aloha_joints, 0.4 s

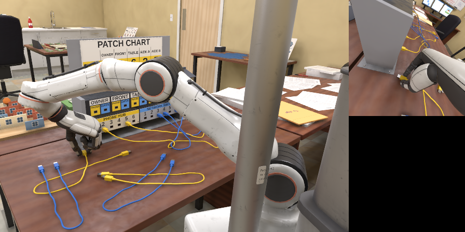R joints -54 50 58 -70 112 105, 564 454 22, 19 4 -98, 19 -98 0, 5, tips 22 44 177, 23 80 179, 9 62 106, -14 57 94, -30 55 85. Torso joints 331. Base. Camera -388 388 508, 90 -26 -36, -27 -96 2
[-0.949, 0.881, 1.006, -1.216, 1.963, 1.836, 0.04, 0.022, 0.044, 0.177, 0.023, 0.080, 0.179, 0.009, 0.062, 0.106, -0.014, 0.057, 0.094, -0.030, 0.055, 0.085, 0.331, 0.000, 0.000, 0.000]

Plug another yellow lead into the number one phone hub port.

[-0.947, 0.902, 0.992, -1.222, 1.977, 1.843, 0.00, 0.022, 0.057, 0.175, 0.024, 0.070, 0.176, 0.009, 0.062, 0.103, -0.014, 0.057, 0.091, -0.030, 0.055, 0.083, 0.330, 0.000, 0.000, 0.000]
